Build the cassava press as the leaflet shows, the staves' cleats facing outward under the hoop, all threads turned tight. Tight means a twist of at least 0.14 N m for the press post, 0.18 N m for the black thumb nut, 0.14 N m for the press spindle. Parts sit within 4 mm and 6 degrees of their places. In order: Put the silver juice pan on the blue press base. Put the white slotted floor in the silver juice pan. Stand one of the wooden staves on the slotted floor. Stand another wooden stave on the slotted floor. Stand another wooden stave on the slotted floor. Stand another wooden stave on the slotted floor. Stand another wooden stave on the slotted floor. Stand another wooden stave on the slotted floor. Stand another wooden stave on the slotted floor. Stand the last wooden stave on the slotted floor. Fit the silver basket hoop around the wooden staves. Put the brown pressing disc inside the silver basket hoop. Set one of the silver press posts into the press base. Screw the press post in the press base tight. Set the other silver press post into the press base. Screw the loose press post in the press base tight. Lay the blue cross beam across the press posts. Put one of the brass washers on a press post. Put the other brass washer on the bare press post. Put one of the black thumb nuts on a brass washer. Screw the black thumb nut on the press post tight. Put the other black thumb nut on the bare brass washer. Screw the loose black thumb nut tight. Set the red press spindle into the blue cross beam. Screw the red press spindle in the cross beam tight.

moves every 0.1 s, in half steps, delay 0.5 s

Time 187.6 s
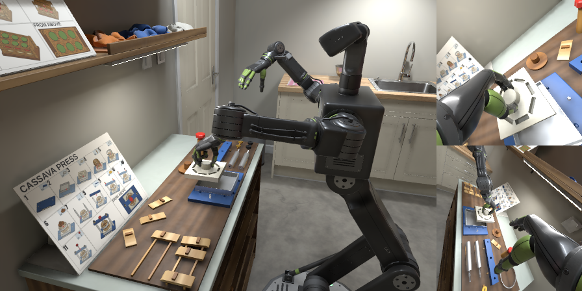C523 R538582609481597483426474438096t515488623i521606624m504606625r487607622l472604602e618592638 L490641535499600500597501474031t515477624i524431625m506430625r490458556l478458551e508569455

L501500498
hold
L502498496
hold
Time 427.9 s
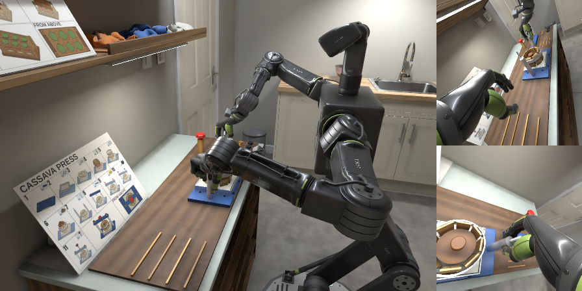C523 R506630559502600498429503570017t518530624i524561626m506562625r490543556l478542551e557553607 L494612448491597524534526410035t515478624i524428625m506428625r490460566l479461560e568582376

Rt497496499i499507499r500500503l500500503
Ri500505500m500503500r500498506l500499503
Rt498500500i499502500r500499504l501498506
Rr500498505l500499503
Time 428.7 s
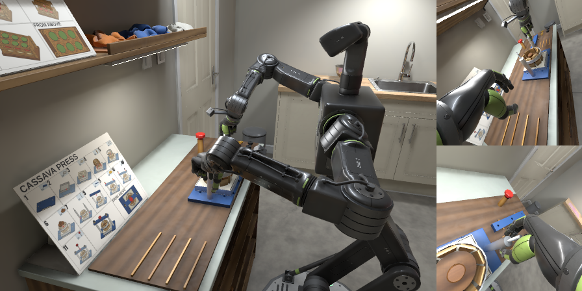C523 R507629559502600499471501596031t516524624i524569625m506569625r490543559l478541553e550554597 L495612449491597524534526410035t515478624i524428625m506428625r490460566l479461560e568582376

Rl500499501
hold
R502498501500484500500
R499498502499456502500l501500501
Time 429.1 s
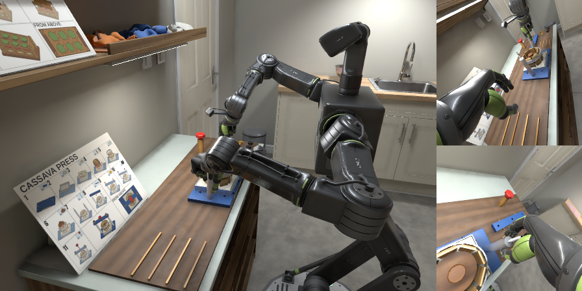C523 R507630559502600499471501596029t515525624i524569626m506569625r490540565l478540558e549554597 L495612448491597524534526410035t515478624i524428625m506428625r490460566l479461560e568582376

R499498502498426504500
R501498503499402502500e549492562
R502498501499390502500
R503498499499386502500e572506578
R503498499499390502500
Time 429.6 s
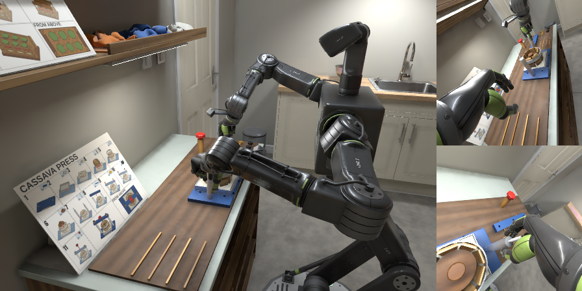C523 R506630559502600500463501593029t515525624i524569626m506569625r490540566l478539559e550554598 L495612448491597524534526410035t515478624i524428625m506428625r490460566l479461560e568582376

R503496499499398502500e565508557
R502496501496408503500e553498537
R502496501496420503500
R502496501497432501500
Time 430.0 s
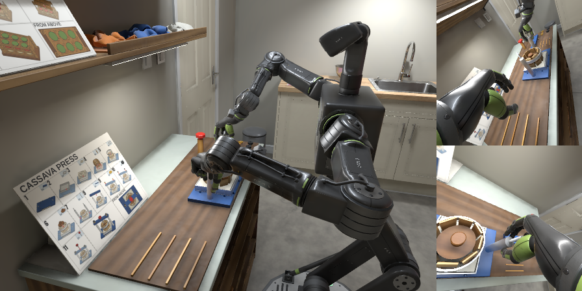C523 R506630559502600500411502545029t515525624i524569626m506569625r490540566l479539560e560553611 L495612449491597524534526410035t515478624i524428625m506428625r490460566l479461560e568582376

R501496503499438502500
R499496502499440502500e507536517
R502498501499438502500e500568521
R504500502499434502500e495586518
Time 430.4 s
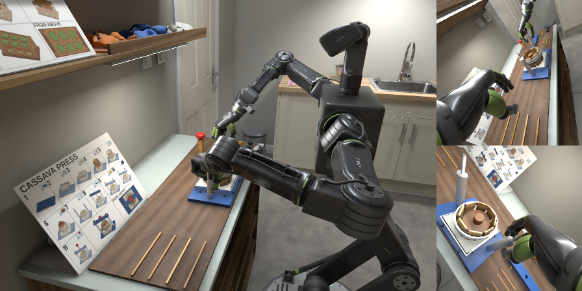C523 R506630559502600500403502474029t515525624i524569626m506569625r490540566l479539560e573554622 L495612448491597524534526410035t515478624i524428625m506428625r490460566l479461560e568582376

R504500502499432502500e486584506
R504500502500424500500
R504498502500412500500
R503498499500402500500
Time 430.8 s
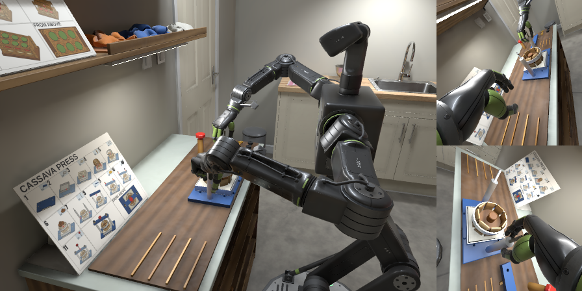C523 R506629558502600500425501434029t515525624i524569626m506569625r490540566l479539560e576558625 L495612448491597524534526410035t515478624i524428625m506428625r490460566l479461560e568582376

R503500499499392502500
R503500499499384502500e419512430
R504498500502384501500
R504498500502382501500t500505500i500494500m500495500e428494414
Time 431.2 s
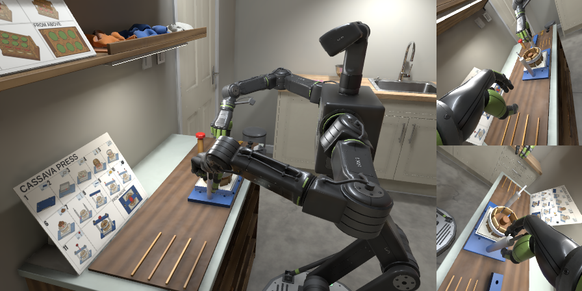C523 R506630559502600500470500405029t515525624i524569626m506569625r490540566l479539560e572574626 L495612449491597524534526410035t515478624i524428625m506428625r490460566l479461560e568582376

R504498500502382501500e439484414
R504498502502406501500t500501500i500493500m500495500e457472432
R504498502502452501500t500499500i500493500m500495500 Le496502503
R501498503504486502500i500493500m500495500e492488485
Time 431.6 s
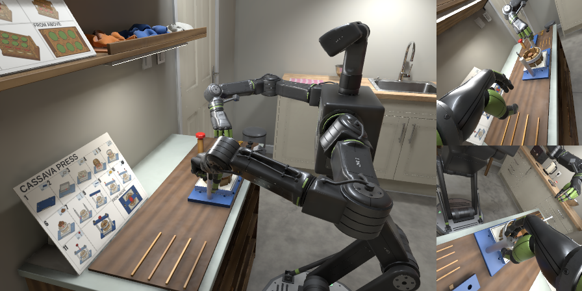C523 R507630559502600499548498412029t515525624i524569626m506569625r490540566l479539560e558579615 L495612448491597524534526410035t515478624i524428625m506428625r490460566l479461560e568582376

Ri500493500m500495500
Ri500499499m500495499
R501498503t500507499i499495498m500498499r500500499
Rt500513497i498493497m500496497r500500497l500500498
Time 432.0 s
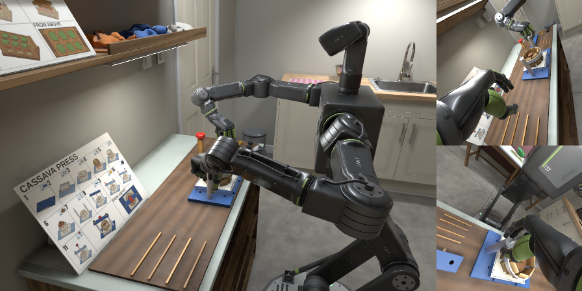C523 R507629558502600498594497466023t516525625i524562626m506564625r490540566l479539560e546577600 L495612448491597524534526410035t515478624i524428625m506428625r490460566l479461560e569581376

R501498503500512500500t501518495i498490497m500494496
R503498504499536502500t501514496i498491497r500500497l501500497
R503498506501562503500t502512497r500500497
R502498505502586501500t502513497m499492497r500500497l501500497e543502561
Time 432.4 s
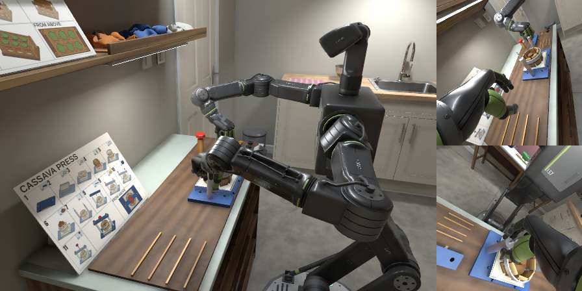C523 R507630558502600500595498469020t515524625i525559626m506560626r490540566l479539560e545575598 L495612448491597524534526410035t515478624i524428625m506428625r490460566l479461560e568583376

R500498504500600500500t504514497i498490497m499491497r500500497 Le500498500
R499498506500606500500r500500497l500500498e562492571
R501498507500608500500r500500497l500500498
R501498507500608500500i497489496m500490496l500500498
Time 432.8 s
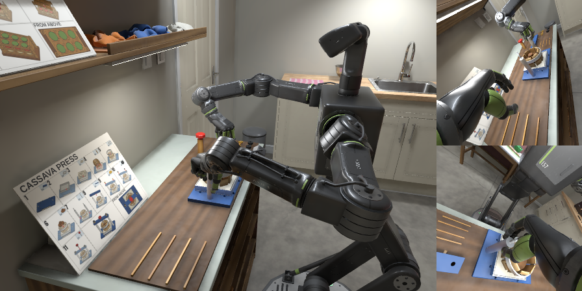C523 R507630559501600500588499452017t514527624i525558626m507561625r490540563l479539557e547576600 L495612448491597524534526410035t515478624i524428625m506428625r490460566l479461560e568583376

R501498507499604502500e570476555
R501498507499600502500r499501498l500501498
R500498509499592502500e548448525
R503498508499580502500e535444511
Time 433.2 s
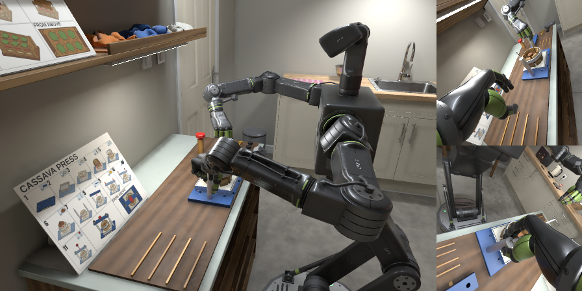C523 R507630558502600501534500406017t515529624i525559626m506562626r491540560l479539554e557576614 L495612448491597524534526410035t515478624i524428625m506428625r490460566l479461560e568583376

R503498508500570500500r500502499l500501499
R503498508500564500500
R503498506500564500500e501448485
R503498506501564498500
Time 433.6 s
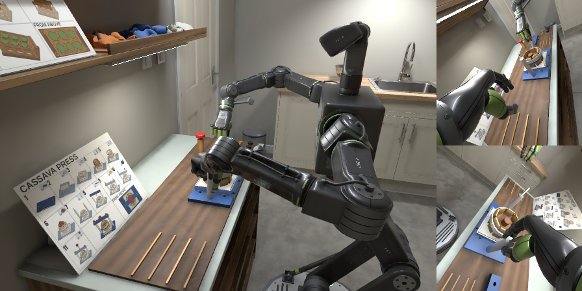C523 R506630558502600500454501411017t516529624i525560626m507561626r490541557l479540552e573568626 L495612448491597524534526410035t515478624i524428625m506428625r490460566l479461560e568582376

R505498507503562499500
R505498507503568499500
R505498507503580499500t499512497m499491496l500501500
R505500507503590499500e450484458
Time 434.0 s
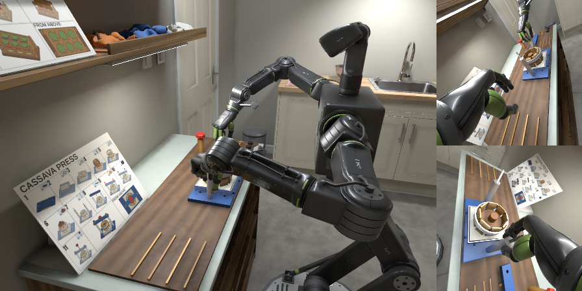C523 R506630559502600499417501444017t517529625i525560626m507561626r490542556l478541551e576558625 L495612448491597524534526410035t515478624i524428625m506428625r490460566l479461560e568582376

R503500506503598499500e436480441
R503500506503606499500
R505500507503608499500e430490423
R505500507503608499500e435494421
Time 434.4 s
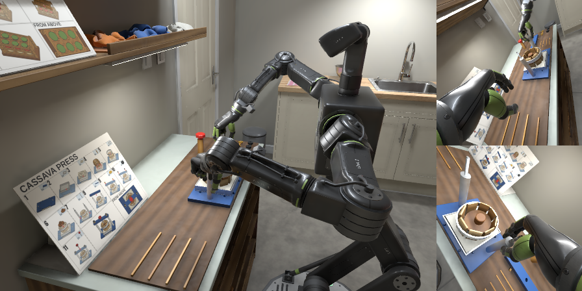C523 R506630559502600499401502484017t518529625i525560627m507561626r490542556l478541551e574555623 L495612448491597524534526410035t515478624i524428625m506428625r490460566l479461560e568582376

R505498507501606498500e443504425
R506498505501594498500t499511497i498493497m500496498e454512437
R504498505503558499500t500504499i500499499m500499499
Rt501500500i500502500m500502500
